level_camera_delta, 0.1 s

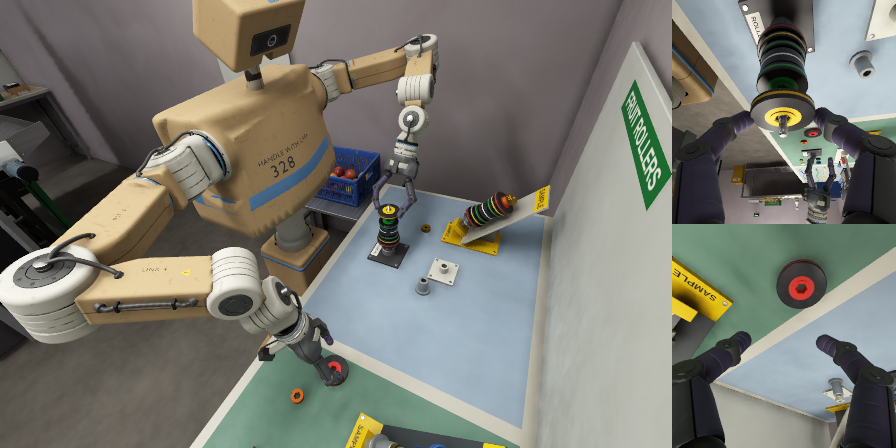R -73 599 292, 33 94 9, -26 0 97, 61, tips 0 -39 146, 0 38 147. L 88 530 667, -31 88 -37, 76 0 -65, 55, tips 0 35 146, 0 -36 146. Base. Camera 704, -7 65 76, 99 11 0

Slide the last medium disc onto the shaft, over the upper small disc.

R500500500500500500501t500500500i500500500 L499522500500500500485t500483496i500526494
